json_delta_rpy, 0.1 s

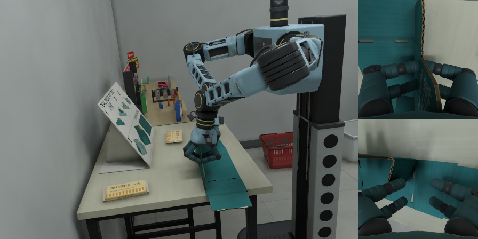R 353 54 33, 19 35 -92, 8 -94 -34, 36, tips 19 -26 111, 19 26 111, -19 27 111, -19 -27 111. L 407 220 48, 18 0 -98, 98 1 18, 0, tips 19 9 107, 19 -4 105, -19 -5 105, -19 8 107. Base. Camera 502 1117 507, -4 -95 -31, -99 8 -10

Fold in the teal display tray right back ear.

{"right": {"position": {"x": 5.2, "y": 7.3, "z": -0.6}, "grip": 0.34}, "left": {"position": {"x": 0.0, "y": 0.5, "z": -0.1}}}
